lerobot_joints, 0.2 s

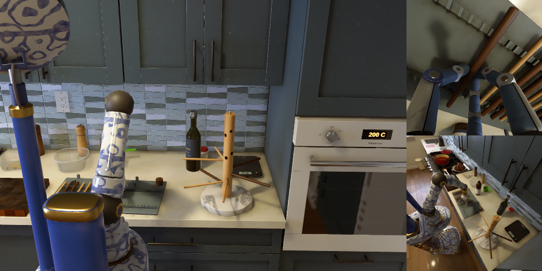R joints 13 26 31 119 -21 41 -58, 445 90 30, 1 -1 -100, -1 100 -1, 8, tips 0 -18 147, 4 6 146, -10 6 145. Torso joints 575. Base. Camera -969 -372 906, 92 5 -38, 7 -100 1
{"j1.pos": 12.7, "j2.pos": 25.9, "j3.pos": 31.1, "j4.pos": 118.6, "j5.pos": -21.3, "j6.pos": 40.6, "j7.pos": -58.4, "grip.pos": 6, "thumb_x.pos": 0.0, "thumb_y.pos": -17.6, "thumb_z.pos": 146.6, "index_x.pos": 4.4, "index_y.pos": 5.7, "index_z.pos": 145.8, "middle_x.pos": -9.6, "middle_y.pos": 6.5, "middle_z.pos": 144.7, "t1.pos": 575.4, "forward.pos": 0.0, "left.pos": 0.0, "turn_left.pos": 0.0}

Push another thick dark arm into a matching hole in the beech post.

{"j1.pos": 13.8, "j2.pos": 23.9, "j3.pos": 32.4, "j4.pos": 117.9, "j5.pos": -19.5, "j6.pos": 43.1, "j7.pos": -60.0, "grip.pos": 0, "thumb_x.pos": 0.0, "thumb_y.pos": -11.8, "thumb_z.pos": 144.0, "index_x.pos": 1.0, "index_y.pos": 0.1, "index_z.pos": 142.7, "middle_x.pos": -8.1, "middle_y.pos": 4.6, "middle_z.pos": 143.9, "t1.pos": 575.4, "forward.pos": 0.0, "left.pos": 0.0, "turn_left.pos": 0.0}
